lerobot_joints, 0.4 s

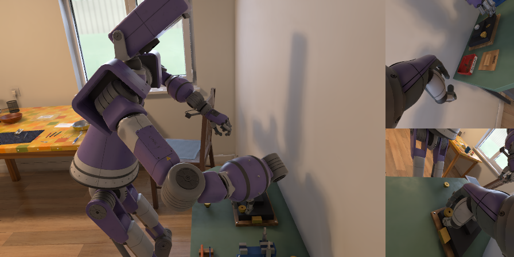R joints 60 42 -55 83 94 -90 -98, 402 -181 60, 1 0 -100, -61 79 0, 31, tips 15 24 124, 24 70 125, 6 69 125, -10 40 66. L joints 15 83 -31 131 22 -26 30, 390 248 137, 34 6 -94, -71 67 -21, 10, tips 18 -29 107, 18 -64 108, 6 -44 74, -10 -41 66. Torso joints 493. Base. Camera 266 -961 686, -2 92 -38, 100 -1 -6
{"right_j1.pos": 60.0, "right_j2.pos": 42.1, "right_j3.pos": -54.8, "right_j4.pos": 83.1, "right_j5.pos": 93.7, "right_j6.pos": -89.6, "right_j7.pos": -97.8, "right_grip.pos": 32, "right_thumb_x.pos": 15.0, "right_thumb_y.pos": 23.8, "right_thumb_z.pos": 124.2, "right_index_x.pos": 23.9, "right_index_y.pos": 69.7, "right_index_z.pos": 125.1, "right_middle_x.pos": 6.4, "right_middle_y.pos": 69.4, "right_middle_z.pos": 125.1, "right_ring_x.pos": -9.8, "right_ring_y.pos": 40.1, "right_ring_z.pos": 66.1, "left_j1.pos": 15.4, "left_j2.pos": 83.1, "left_j3.pos": -31.5, "left_j4.pos": 131.4, "left_j5.pos": 21.9, "left_j6.pos": -26.2, "left_j7.pos": 29.7, "left_grip.pos": 10, "left_thumb_x.pos": 17.7, "left_thumb_y.pos": -29.2, "left_thumb_z.pos": 106.7, "left_index_x.pos": 17.7, "left_index_y.pos": -64.3, "left_index_z.pos": 107.9, "left_middle_x.pos": 6.4, "left_middle_y.pos": -43.6, "left_middle_z.pos": 73.8, "left_ring_x.pos": -9.9, "left_ring_y.pos": -40.6, "left_ring_z.pos": 65.6, "t1.pos": 493.2, "forward.pos": 0.0, "left.pos": 0.0, "turn_left.pos": 0.0}

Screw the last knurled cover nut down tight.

{"right_j1.pos": 71.9, "right_j2.pos": 33.4, "right_j3.pos": -70.3, "right_j4.pos": 74.3, "right_j5.pos": 90.6, "right_j6.pos": -104.6, "right_j7.pos": -128.1, "right_grip.pos": 21, "right_thumb_x.pos": 15.1, "right_thumb_y.pos": 29.5, "right_thumb_z.pos": 124.2, "right_index_x.pos": 23.9, "right_index_y.pos": 63.9, "right_index_z.pos": 125.2, "right_middle_x.pos": 6.4, "right_middle_y.pos": 64.4, "right_middle_z.pos": 125.1, "right_ring_x.pos": -9.8, "right_ring_y.pos": 40.1, "right_ring_z.pos": 66.2, "left_j1.pos": 15.4, "left_j2.pos": 83.0, "left_j3.pos": -31.5, "left_j4.pos": 131.4, "left_j5.pos": 21.9, "left_j6.pos": -26.3, "left_j7.pos": 29.6, "left_grip.pos": 10, "left_thumb_x.pos": 17.7, "left_thumb_y.pos": -28.6, "left_thumb_z.pos": 106.6, "left_index_x.pos": 17.7, "left_index_y.pos": -64.2, "left_index_z.pos": 107.9, "left_middle_x.pos": 6.3, "left_middle_y.pos": -43.7, "left_middle_z.pos": 74.0, "left_ring_x.pos": -9.9, "left_ring_y.pos": -40.6, "left_ring_z.pos": 65.1, "t1.pos": 493.4, "forward.pos": 0.0, "left.pos": 0.0, "turn_left.pos": 0.0}
